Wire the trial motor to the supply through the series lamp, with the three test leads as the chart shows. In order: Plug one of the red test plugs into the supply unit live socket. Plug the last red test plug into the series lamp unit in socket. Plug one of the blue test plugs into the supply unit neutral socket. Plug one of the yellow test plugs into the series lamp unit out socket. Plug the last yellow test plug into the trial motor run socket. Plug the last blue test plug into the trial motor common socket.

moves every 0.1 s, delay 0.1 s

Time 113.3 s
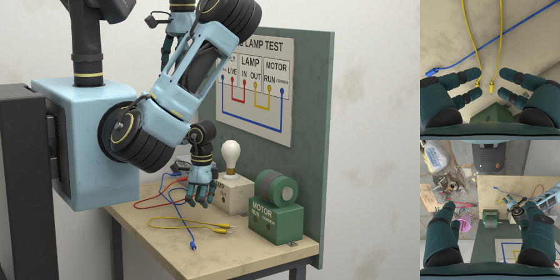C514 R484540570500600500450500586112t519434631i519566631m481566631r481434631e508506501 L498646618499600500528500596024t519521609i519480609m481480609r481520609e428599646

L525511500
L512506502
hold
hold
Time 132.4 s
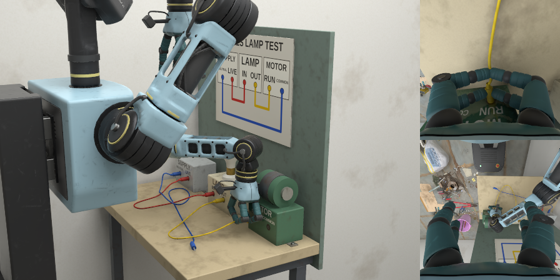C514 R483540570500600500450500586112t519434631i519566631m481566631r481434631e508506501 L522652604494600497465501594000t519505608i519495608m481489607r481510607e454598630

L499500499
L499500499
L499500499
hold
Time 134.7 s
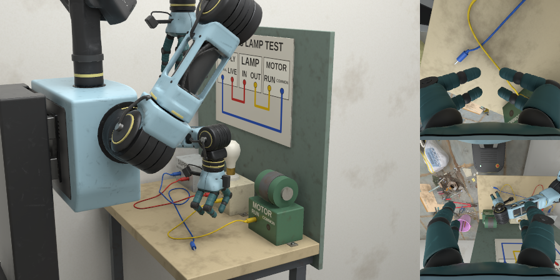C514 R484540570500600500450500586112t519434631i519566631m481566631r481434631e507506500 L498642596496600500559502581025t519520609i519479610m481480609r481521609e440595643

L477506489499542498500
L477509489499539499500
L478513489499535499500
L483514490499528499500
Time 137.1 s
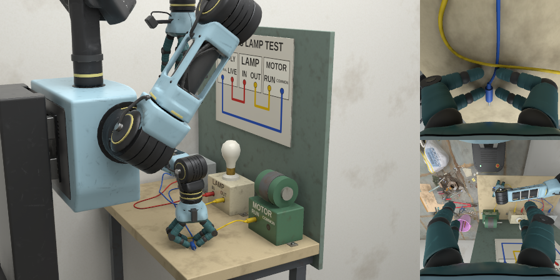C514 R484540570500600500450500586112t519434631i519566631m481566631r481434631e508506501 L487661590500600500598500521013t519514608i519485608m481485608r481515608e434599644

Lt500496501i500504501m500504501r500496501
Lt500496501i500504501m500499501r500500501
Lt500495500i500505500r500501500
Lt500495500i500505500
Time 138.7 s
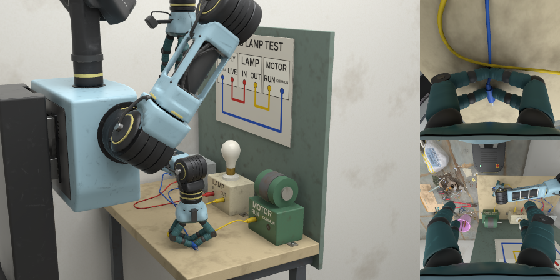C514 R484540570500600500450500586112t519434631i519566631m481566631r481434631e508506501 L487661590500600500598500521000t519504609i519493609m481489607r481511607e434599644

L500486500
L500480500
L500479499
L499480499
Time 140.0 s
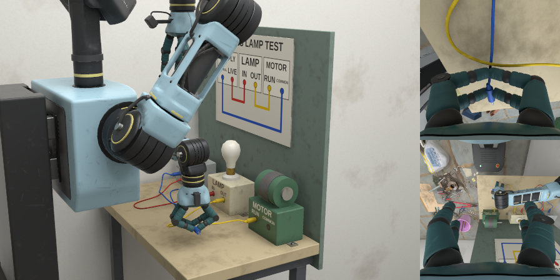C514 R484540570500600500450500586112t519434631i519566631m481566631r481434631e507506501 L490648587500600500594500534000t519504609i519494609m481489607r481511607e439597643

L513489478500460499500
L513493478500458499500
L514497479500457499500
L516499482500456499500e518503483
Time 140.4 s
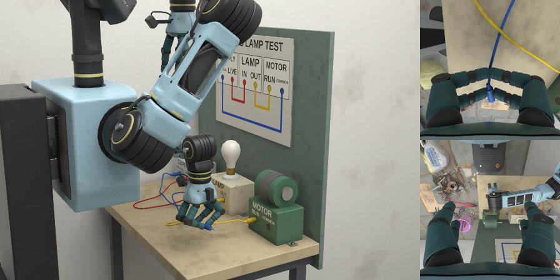C514 R484540570500600500450500586112t519434631i519566631m481566631r481434631e507506501 L494645581501600500573499569000t519504609i519494609m481489607r481511607e444600637

L518500486500456499500e517500485
L520499492500457499500
L522499498500457499500
L523500503500457499500
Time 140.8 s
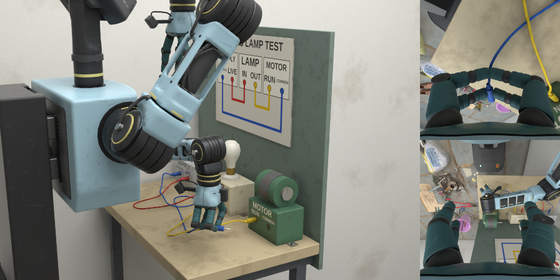C514 R484540570500600500450500586112t519434631i519566631m481566631r481434631e507506501 L501644576501600501522499598000t519504609i519494609m481489607r481511607e450601630

L525502508500459498500
L530507514500466498500
L536512519500475498500
L535517520500486499500
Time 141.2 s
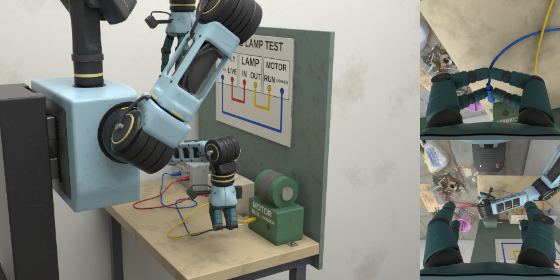C514 R484540570500600500450500586112t519434631i519566631m481566631r481434631e507506501 L511646579501600501476499597000t519504609i519494609m481489607r481511607e453602626

L531518518
L523514515
L517508511
L510503507
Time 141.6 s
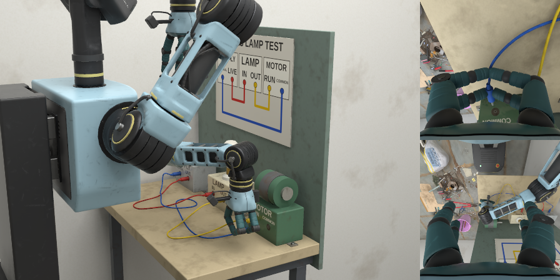C514 R485540570500600500450500586112t519434631i519566631m481566631r481434631e507506501 L520651584501600501467499595000t519504609i519494609m481489607r481511607e455601624

L504501503
hold
hold
hold
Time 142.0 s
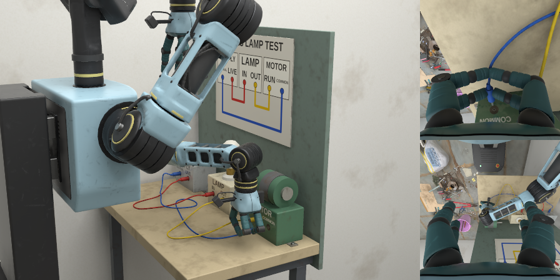C514 R484540570500600500450500586112t519434631i519566631m481566631r481434631e507506500 L523652586502600501468499595000t519504609i519494609m481489607r481511607e456601624

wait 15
L501500500
L502500501499499500500
L504500502
L505500503
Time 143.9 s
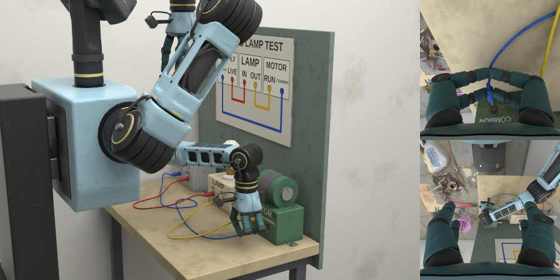C514 R484540570500600500450500586112t519434631i519566631m481566631r481434631e507506500 L524653586501600501467500595000t519504609i519494609m481489607r481511607e457601623

L506499503
L505499503
L505499503
L505500503
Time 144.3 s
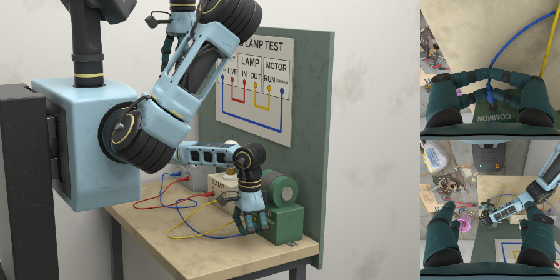C514 R484540570500600500450500586112t519434631i519566631m481566631r481434631e507506500 L526653588501600500467500594000t519504609i519494609m481489607r481511607e458600623

L506499503
L507499504
L508499504500499499500
L510500505500498499500
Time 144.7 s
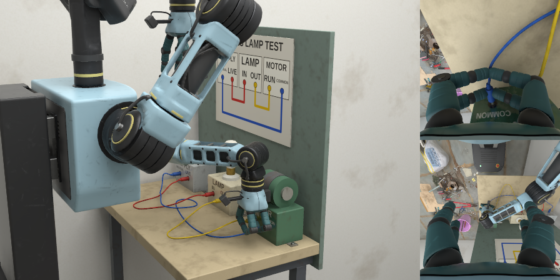C514 R484540570500600500450500586112t519434631i519566631m481566631r481434631e507506501 L528652589502600500467500594000t519504609i519494609m481489607r481511607e459599622

L511500506500498500500
L511499506
L509499506
L506500504500499500500
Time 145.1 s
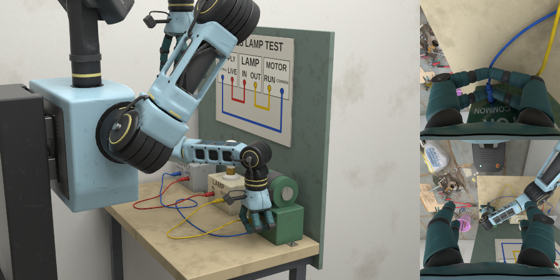C514 R484540570500600500450500586112t519434631i519566631m481566631r481434631e508506501 L531652590502600500466500594000t519504609i519494609m481489607r481511607e460598621

L502500502
L499500500
L497500499
L497500499
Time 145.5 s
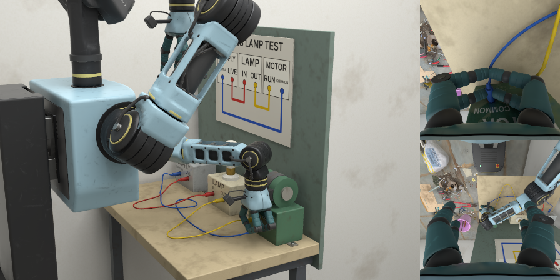C514 R484540570500600500450500586112t519434631i519566631m481566631r481434631e508506501 L530652590502600501465500594000t519504609i519494609m481489607r481511607e460598621

L497500499
hold
hold
hold
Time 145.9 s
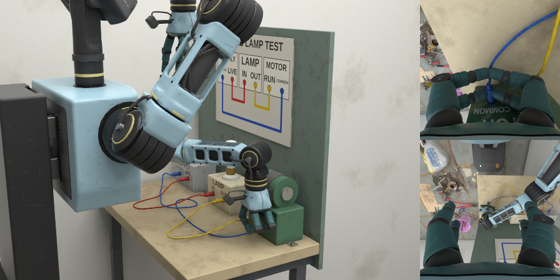C514 R485540570500600500450500586112t519434631i519566631m481566631r481434631e508506500 L530652590502600500465500594000t519504609i519494609m481489607r481511607e460598622

hold
L499500500t500489490i500516484m500514488r500486487
L500500500t500499496i500505493m500506495r500494495
Lt500511499i500492499m500495501r500505500
L500498500t500513500i500486500m500491502r500509501
L497489499t500513502i500486502m500490503r500509502
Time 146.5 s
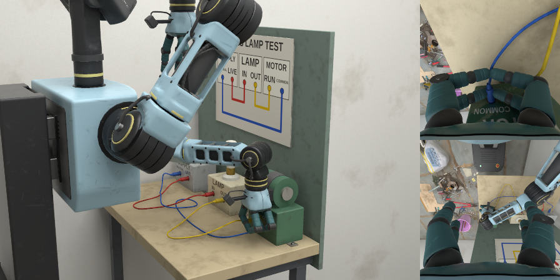C514 R484540570500600500450500586112t519434631i519566631m481566631r481434631e507506500 L530652590502600501465500594002t519509607i519492607m481487607r481513607e460598621

L491479496t500508501i500491502m500492502
L480467492m500497501r500503501
L467461487500501500500t500506500i500494500m500495500r500505500
L454462484500504501500t500511505i500489505m500490505r500510505
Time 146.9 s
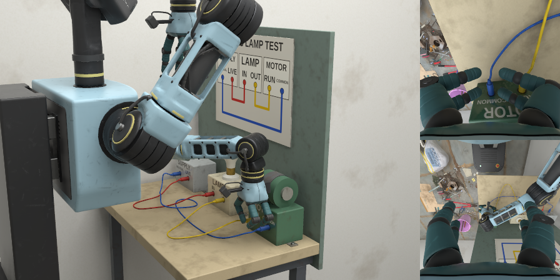C514 R485540570500600500450500586112t519434631i519566631m481566631r481434631e507506500 L525643587503600500465500594025t519521609i519479609m481479609r481521609e458598625

L444467481500507502500m500491505
L439474479500509502500e483497522
L437478479500511502500e487486525
L438482480500511503500e491478526
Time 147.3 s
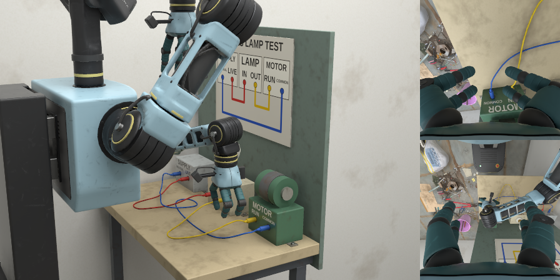C514 R484540570500600500450500586112t519434631i519566631m481566631r481434631e508506500 L505633581503600501474500597043t519530614i519470614m481470614r481530614e452597633

L442484481500509504500e495476522
L453487485499507503500e497479516
L466490489e498486510
L480494493
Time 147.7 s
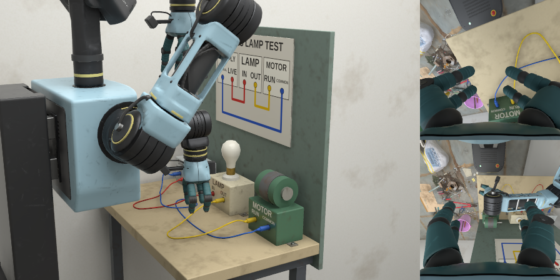C514 R484540570500600500450500586112t519434631i519566631m481566631r481434631e508506501 L489628576502600500483500599044t519530614i519470614m481470614r481530614e450590640

L491497496500501502500
hold
hold
hold
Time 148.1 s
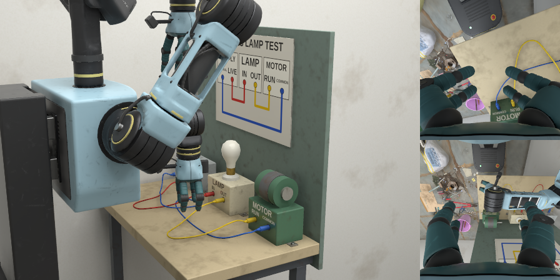C514 R484540570500600500450500586112t519434631i519566631m481566631r481434631e507506501 L486627575500600500484500599044t519530614i519470614m481470614r481530614e450589640

hold
hold
hold
hold
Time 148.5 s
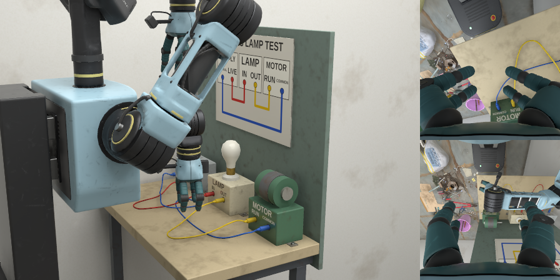C514 R484540570500600500450500586112t519434631i519566631m481566631r481434631e507506501 L486627575500600500484500599044t519530614i519470614m481470614r481530614e450589640

hold
hold
hold
hold
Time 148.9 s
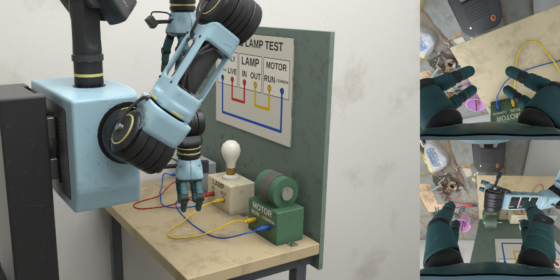C514 R484540570500600500450500586112t519434631i519566631m481566631r481434631e507506501 L486627575500600500484500599044t519530614i519470614m481470614r481530614e450589640

done
